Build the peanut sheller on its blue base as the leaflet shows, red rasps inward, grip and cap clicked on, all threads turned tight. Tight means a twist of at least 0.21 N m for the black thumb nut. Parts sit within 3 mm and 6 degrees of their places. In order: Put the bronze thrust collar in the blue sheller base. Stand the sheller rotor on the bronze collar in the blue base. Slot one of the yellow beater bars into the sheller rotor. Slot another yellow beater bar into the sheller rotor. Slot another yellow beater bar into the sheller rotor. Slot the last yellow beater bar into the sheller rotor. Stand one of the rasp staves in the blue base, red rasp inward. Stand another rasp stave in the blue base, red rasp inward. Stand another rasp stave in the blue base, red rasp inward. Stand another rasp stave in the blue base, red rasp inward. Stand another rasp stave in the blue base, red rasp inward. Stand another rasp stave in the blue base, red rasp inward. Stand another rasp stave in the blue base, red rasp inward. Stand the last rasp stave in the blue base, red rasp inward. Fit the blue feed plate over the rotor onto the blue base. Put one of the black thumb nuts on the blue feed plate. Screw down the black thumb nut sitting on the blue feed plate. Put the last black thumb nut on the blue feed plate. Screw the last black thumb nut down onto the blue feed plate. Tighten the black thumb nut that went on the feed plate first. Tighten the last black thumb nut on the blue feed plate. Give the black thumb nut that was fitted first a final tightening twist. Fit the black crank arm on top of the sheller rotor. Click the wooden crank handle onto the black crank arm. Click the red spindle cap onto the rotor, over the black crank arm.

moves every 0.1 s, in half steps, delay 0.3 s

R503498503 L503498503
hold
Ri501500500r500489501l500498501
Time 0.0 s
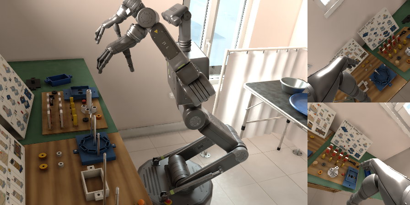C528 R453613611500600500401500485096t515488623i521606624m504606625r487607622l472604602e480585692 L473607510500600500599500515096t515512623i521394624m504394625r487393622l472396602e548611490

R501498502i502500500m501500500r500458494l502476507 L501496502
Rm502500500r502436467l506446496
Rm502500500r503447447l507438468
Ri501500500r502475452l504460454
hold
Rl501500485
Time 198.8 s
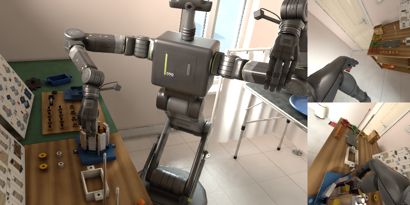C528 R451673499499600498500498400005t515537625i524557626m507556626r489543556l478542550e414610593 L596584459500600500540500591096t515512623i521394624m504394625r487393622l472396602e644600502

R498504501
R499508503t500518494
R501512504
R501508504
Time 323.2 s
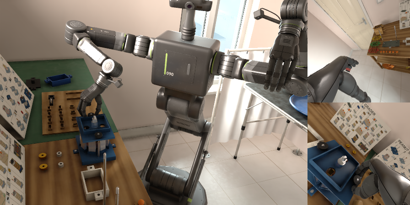C528 R444670530499600501416500446034t515522624i524571625m506571625r490540566l478538559e414602600 L596584459500600500540500592096t515512623i521394624m504394625r487393622l472396602e644600502

Rm500495500
Ri500496500m499500500
Rt500508499i500499500m500498499
Rt502521494i499494498m500492496r500500498l500501498
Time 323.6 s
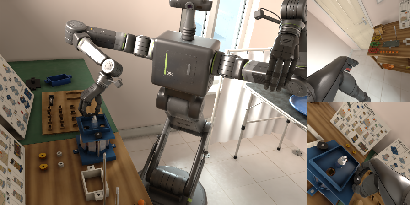C528 R444670530499600501415500447025t516526625i524567625m506565625r490540566l478538559e414602600 L596584459500600500540500591096t515512623i521394624m504394625r487393622l472396602e644600502

Rt503532489i498488496m500486494r500500497l501501497
R500500500500504500500t503525492i498490497m499489496
R498498501500528500500t503524492i498489497m499488496r500500497l501501497e508488468
R497498499500554500500t504525491i498488496m499488495r500500497
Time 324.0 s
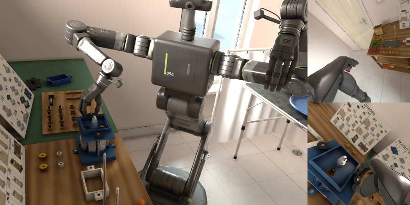C528 R444670531500600501415500447022t515527624i524565625m506564625r490540565l478539558e414602600 L596584459500600500540500591096t515512623i521394624m504394625r487393622l472396602e644600502

R499500498500570500500t504527490m500487495l500500498
R500500500500572500500t504529489i499487496m500487494r500500497l500500498
R498498501500572500500t505532487i498486495m500485493l500500498e523496437
R498498501500568500500t505533486i498485495r500501497l500501498
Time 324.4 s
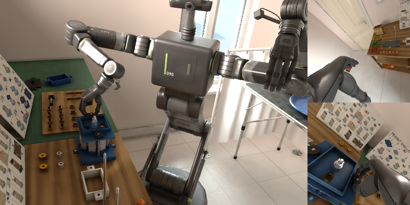C528 R444671530500600501405500469021t515528624i523564625m506563625r490540561l479540555e415600594 L596584459500600500540500592096t515512623i521394624m504394625r487393622l472396602e644600502

R497498499501546502500l500501498
Rr500501498
R498498501498504501500
hold
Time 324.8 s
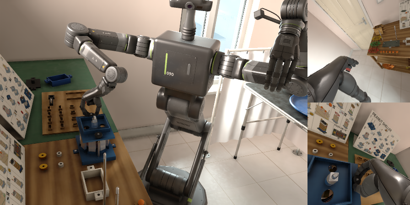C528 R444671531500600501401500516020t514528624i524564625m507563625r490541558l479540552e419600582 L596584459500600500540500591096t515512623i521394624m504394625r487393622l472396602e644599502

Rt507533487m498484493r500501499l500501499
hold
Rt504517495i499492498m499492497
Rt499500500i500499500m501500500r500499501l500499501
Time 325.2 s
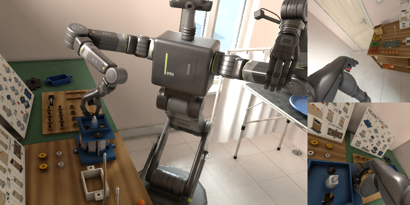C528 R444671531499600500402499520020t513528624i524564625m507563625r490541557l478541551e419600580 L596584459500600500540500591096t515512623i521394624m504394625r487393622l472396602e644600502

Rt499499500i500501500m501501500
Rt499499500i500502500m501502500
Rt500499500i500502500m501502500
Rt500499500i500503500m501503500
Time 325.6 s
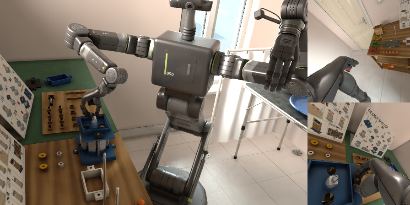C528 R444670531499600500402499520023t514527625i524565625m506564625r490541557l478541551e419600580 L596584459500600500540500591096t515512623i521394624m504394625r487393622l472396602e644600502

Rt501493499i500507500m500509500r500500502l501499502
Ri500506500m499507500r500499506l501499503
Rt501496500
Rt501500500r500500503l500499505
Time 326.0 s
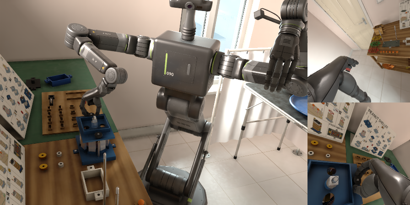C528 R444670530499600500402499520028t513525625i524567625m507567625r490541557l478541552e419600580 L596584459500600500540500591096t515512623i521394624m504394625r487393622l472396602e644600502

Rr500500502
Rr500500502l500500504
hold
Rr500500502
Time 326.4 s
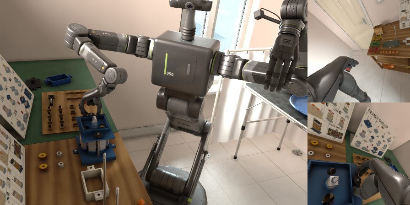C528 R444670530499600500402499520038t514520624i524573625m506573625r490540563l479539556e419600580 L596584459500600500540500591096t515512623i521394624m504394625r487393622l472396602e644600502

Rt501501501
hold
R498486501
R498462501t501500500e504468507
R503442490500496500500e513446502
R513434470500486500500t500499500e520442491
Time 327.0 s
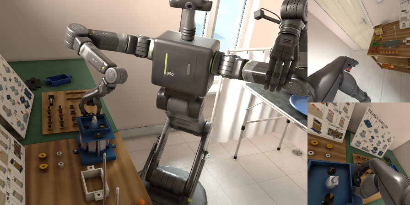C528 R444670530499600500402499520037t515521625i524573625m506573625r491540566l478540559e419600580 L596584459500600500540500591096t515512623i521394624m504394625r487393622l472396602e644600502

R523442444500474500500e527454474
R533456417500462500500e532468457
R540472400500454500500e536482445
R542486393500450500500e538490443
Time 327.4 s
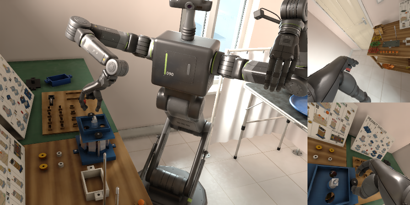C528 R446659526499600500401499514037t516521625i524573625m506573625r491540566l478540559e422592580 L596584459500600500540500591096t515512623i521394624m504394625r487393622l472396602e644599502

R539506398499452498500
R535524410497458499500
R525538437497470499500
R514542466498482501500
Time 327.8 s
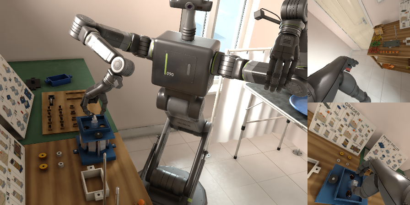C528 R454655506499600501402500482038t515521625i524573625m506573625r491540566l478540559e429587570 L596584459500600500540500591096t515512623i521394624m504394625r487393622l472396602e644600502

R504536488
R499522498
R499510503497500499500
R499504503
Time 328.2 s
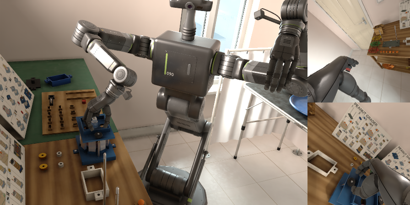C528 R458662494499600501407500464038t515521625i524573625m506573625r491540566l478540559e433591562 L596585459500600500540500591096t515512623i521394624m504394625r487393622l472396602e644600502

hold
R499500503
hold
hold
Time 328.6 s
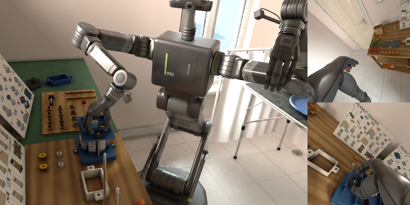C528 R458665494500600500407500464038t515521625i524573625m506573625r491540566l478540559e433593561 L596584459500600500540500591096t515512623i521394624m504394625r487393622l472396602e644599502

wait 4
R497498505
hold
hold
hold
R501510502t500503500i500497500m500497500
R501522502t500505499i499499500m500498499
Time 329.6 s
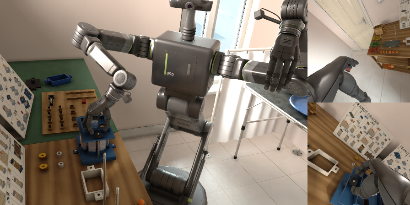C528 R458665494500600500407500464038t515521625i524573625m506573625r491540566l478540559e433593561 L596584459500600500540500591096t515512623i521394624m504394625r487393622l472396602e644600502

R499528503t500511498i499496500m500495499r499501498l501500499e504508492
R495524504500498500500t500503499i500499500m500499500r499500500l500500501
R485512507t499498500r500500501
R477504506
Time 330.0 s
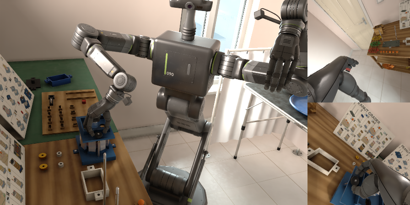C528 R458668494500600500407500464032t516524624i524571625m506571625r491540566l478540559e433595561 L596584459500600500540500591096t515512623i521394624m504394625r487393622l472396602e644600502

R489500480
R511498458t500502500
R531498473500500500500t502506500
R537498504t504508500
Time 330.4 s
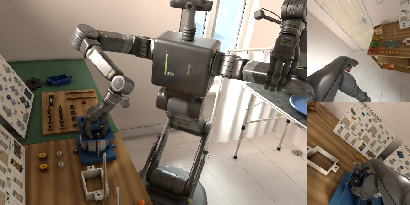C528 R456670494500600500407500463036t515520625i524570625m506570625r490540566l478539560e432596561 L596584459500600500540500591096t515512623i521394624m504394625r487393622l472396602e644600502

R517500539t501503500
R492496551
R479498532t500499500m500495499
R482500502m499493499e499498503
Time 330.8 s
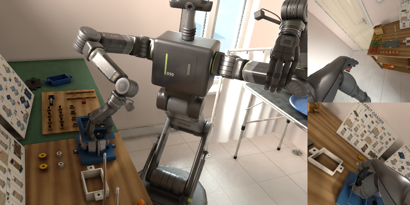C528 R462670491500600501407500463032t515524625i524570625m506573626r490540566l478540560e436596557 L596585458500600500540500591096t515512623i521394624m504394625r487393622l472396602e644600502

R488500489i499496500
Rm500499500
Ri500499500m500501500
hold
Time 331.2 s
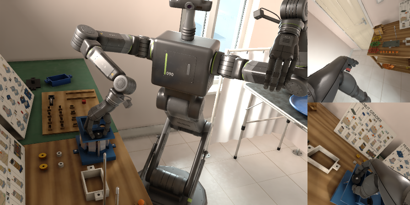C528 R458670494500600500407500463031t515524625i524571625m506569625r490540566l478540560e433596560 L595584459500600500540500591096t515512623i521394624m504394625r487393622l472396602e644599502

hold
Rt500498500i500503500m500503500
hold
hold
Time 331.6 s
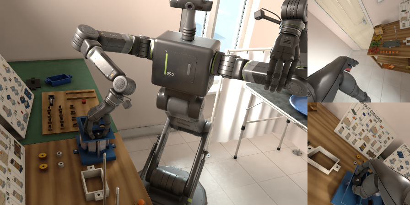C528 R458670494500600501407500463031t515524625i524569625m506569625r490540566l478540560e433596560 L596585459500600500540500591096t515512623i521394624m504394625r487393622l472396602e644600502

hold
R501498502500484500500
R501498502500452500500
R499498503500428500500e462498551
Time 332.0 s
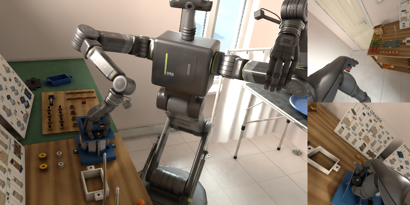C528 R458670494500600500407500463035t515522625i524572625m506572625r490540566l478540560e433596560 L596584459500600500540500591096t515512623i521394624m504394625r487393622l472396602e644599502

R497498503499420498500
R497498503499436498500
R499498503498466501500
R501498502
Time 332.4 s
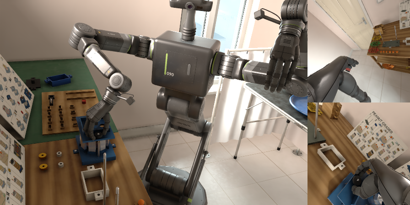C528 R458670494500600501425500434036t515522625i524572625m506572625r490540566l478540560e429596566 L596585459500600500540500591096t515512623i521394624m504394625r487393622l472396602e644600502

hold
R499498503499500498500t500506500i500495500m500495500
hold
Rt500506500i500494500m500495500
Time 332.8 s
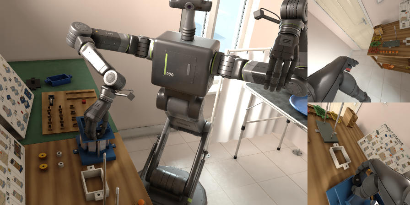C528 R458670494499600500442500419036t515522625i524572625m506572625r490540566l478540560e424596572 L596584459500600500540500591096t515512623i521394624m504394625r487393622l472396602e644600502

Rt500500499i500494500m500495500
Rt500499500i500494500m500495500
Ri500499500m500495500
Rt500501500i499498500m500499500
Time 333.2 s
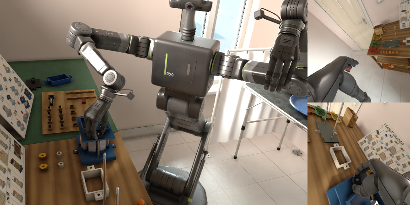C528 R458670494500600500442500419026t515526625i524567626m506567625r490540566l478540560e424597572 L596584459500600500540500591096t515512623i521394624m504394625r487393622l472396602e644600502

Rt501515496i499493497m500495497r500500498l501500498
Rt502525492i498487496m500491495r500500497
Rt502524492m500489495l501500497
R501498502500516500500t502523493i498486496r500500497e510492486
R501498502500542500500r500500497l501500497
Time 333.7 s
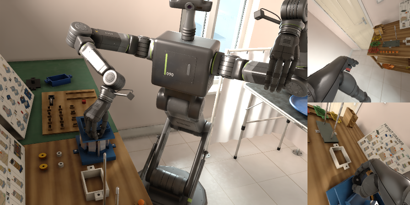C528 R458670494500600500442500419023t515527624i524564626m506564625r490540565l479540559e424597572 L596584459500600500540500591096t515512623i521394624m504394625r487393622l472396602e644600502

R501498502500564500500
R499498503500572500500t505523493r500500497l500500498e540500444
R499498503501574502500t507524492m499489496r500500497l500500498
R499498503501572502500t509524492l500500498
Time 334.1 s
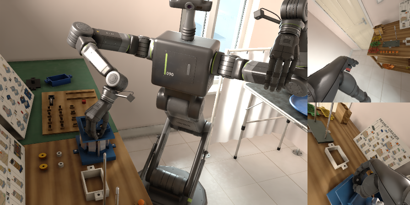C528 R458671494500600500428500431021t512528624i525563626m507563625r491540562l479540556e426596569 L596584459500600500540500591096t515512623i521394624m504394625r487393622l472396602e644600502

R499498503500558500500t510528490i496486495m499487495r500501497l500501498e531506462
R499498503500530500500t511531488i496484494m499486494l500501498
Rt511532487m499485493
Ri497483494r499501499l500501499
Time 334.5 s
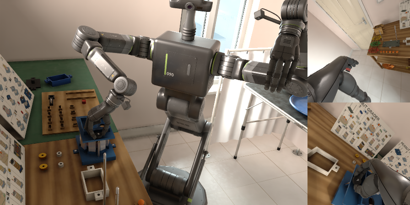C528 R458671494500600500403500474020t511528624i525562625m507563625r491540559l479540553e434597559 L596585459500600500540500592096t515512623i521394624m504394625r487393622l472396602e644600502

Rt511532487l500501499
Rt509525491i497487495m499489495
Rt503509498i499496499m500496499r501500500
Rt500499500i500501500m500501500l500499501
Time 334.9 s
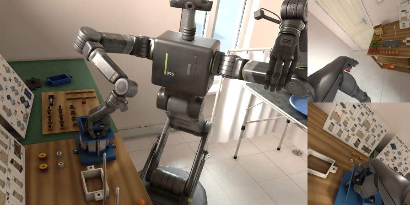C528 R458671494500600500402500482019t511528624i525563626m507563625r490541557l479541552e436597556 L596584459500600500540500591096t515512623i521394624m504394625r487393622l472396602e644599502

Rt500499500i500501500m500501500
Rt500499500i500502500m500502500
Rt501498500i499502500m500502500
Rt501495500i500507500m500506500r499499502l501500501
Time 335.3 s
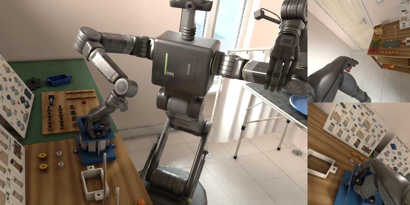C528 R458670494500600500402500482023t511526624i525564626m507564625r491541557l478541552e436597556 L596584459500600500540500591096t515512623i521394624m504394625r487393622l472396602e644599502

Rt503494500i499507500m500506500l500500503
Rt503497500m500505500r499499506l500499503
Rr500500504
Rr500500503l500500502
Rt501501501r500500502l500500502
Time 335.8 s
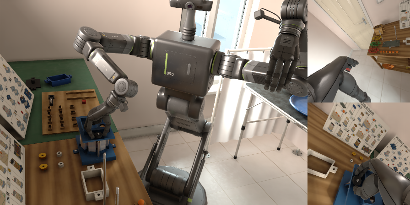C528 R458670494500600500402500482033t512522624i524570626m506569625r490540558l479541553e436597556 L596584459500600500540500591096t515512623i521394624m504394625r487393622l472396602e644599502

R499498503500494500500r500500502
R499498503499458498500t501501500r500500502l500500502
R499498503499418498500r500500502e457488555
R497498505500396500500r500500502
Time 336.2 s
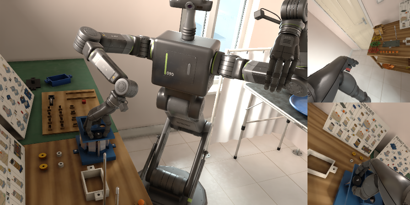C528 R458671494500600500402500481036t514521624i524572626m507572625r490540563l478540557e436597556 L596584459500600500540500591096t515512623i521394624m504394625r487393622l472396602e644599502

R499498504500398500500l501499502
R499498503500432500500
hold
R501498502497494499500
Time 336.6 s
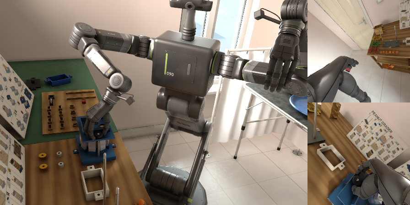C528 R458671494500600501426500433035t515522624i524572626m507572625r490540565l478540558e429595565 L596584459500600500540500591096t515512623i521394624m504394625r487393622l472396602e644599502

Rt500502500i500496500m500497500
Rt500504500i500494500m500495500
Ri500494500
Rt500504500i500494500m500495500
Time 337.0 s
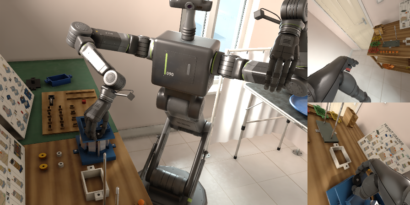C528 R458670494500600500442500419035t515522624i524572626m507572625r490540566l479539560e424596572 L596584459500600500540500591096t515512623i521394624m504394625r487393622l472396602e644600502

Rt500503500i500494500m500495500
Rt500498500i500496500m500495500
Rt499500500m500499500
Rt501513497i499492498m499495498r500500499l500500499
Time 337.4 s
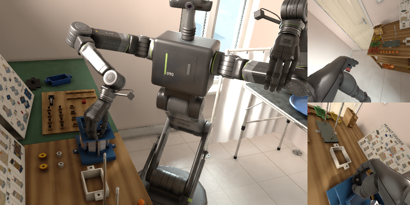C528 R458670494500600500442500419025t515525624i524565626m507566625r490540566l479539560e424597572 L596584459500600500540500591096t515512623i521394624m504394625r487393622l472396602e644600502

Rt502526492i498486495m499489495r500500497l500500497
Rt504534487i497482493m499485493l501500497
R499498503500506500500i497481493r500500497
R499498503502528499500i497480493m500485493r500500497l501501497e517494475
R501498502502554499500
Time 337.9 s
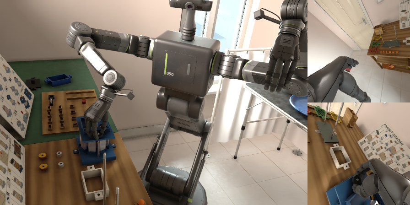C528 R458670494500600500442500419021t514527624i524563626m506563625r490540564l479539558e424596572 L596584459500600500540500591096t515512623i521394624m504394625r487393622l472396602e644600502

R501498502500570500500r500500497
R501498502500574500500t508533487i495483493m498484493r500500497l500500498e542500444
R499498503501572502500t512533487l500500498
R499498504501568502500
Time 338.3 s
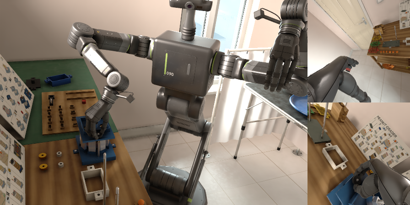C528 R458670494500600500424501436019t510528624i526561626m508563625r490540561l479540555e427596568 L596584459500600500540500592096t515512623i521394624m504394625r487393622l472396602e644599502

R499498504500546500500t515533487m499483492r500501498l500501498
hold
hold
Rt515533487i496483493r499501499l500501499
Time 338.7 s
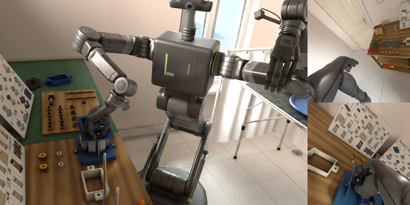C528 R458671494500600500402500478019t508528623i525561626m506563625r491540558l479540553e435597558 L596585458500600500540500592096t515512623i521394624m504394625r487393622l472396602e644600502

hold
Rt508518495i498491497m499491496r500501500
Rt499500500i501500500m500499500r501499501l500499500
Rt500499500i500501500m500501500
